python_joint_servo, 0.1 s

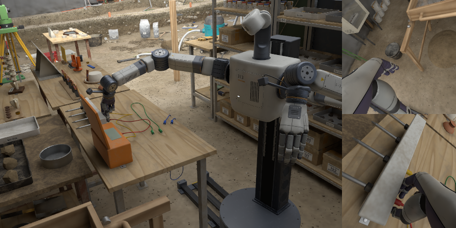R joints 105 64 -121 63 80 -80 107, 561 -619 853, 13 22 -97, -23 -94 -25, 25, tips 14 27 124, 24 67 126, 6 67 125, -10 40 62, -22 40 57. L joints 119 77 -89 109 81 -98 63, 482 414 1073, -8 -14 -99, -83 -53 15, 96, tips 15 12 123, 21 -106 124, 4 -106 125, -13 -107 122, -28 -104 102. Torso joints 596. Base. Camera 1257 889 1600, -55 -73 -42, -78 63 -7
right.servo_j([1.832, 1.109, -2.106, 1.107, 1.405, -1.390, 1.865])
right.gripper.move(0.025)
right.move_thumb(0.014, 0.027, 0.124)
right.move_index(0.024, 0.067, 0.126)
right.move_middle(0.006, 0.067, 0.125)
right.move_ring(-0.010, 0.040, 0.062)
right.move_little(-0.022, 0.040, 0.057)
left.servo_j([2.069, 1.338, -1.562, 1.898, 1.413, -1.719, 1.095])
left.gripper.move(0.096)
left.move_thumb(0.015, 0.012, 0.123)
left.move_index(0.021, -0.106, 0.124)
left.move_middle(0.004, -0.106, 0.125)
left.move_ring(-0.013, -0.107, 0.122)
left.move_little(-0.028, -0.104, 0.102)
torso.move(0.596)
base.move(0.000, 0.000, 0.000)

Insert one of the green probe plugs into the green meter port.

right.servo_j([1.862, 1.128, -2.108, 1.148, 1.392, -1.410, 1.858])
right.gripper.move(0.026)
right.move_index(0.024, 0.068, 0.125)
right.move_ring(-0.010, 0.040, 0.064)
right.move_little(-0.022, 0.040, 0.058)
left.servo_j([2.065, 1.342, -1.564, 1.903, 1.411, -1.714, 1.096])
torso.move(0.598)
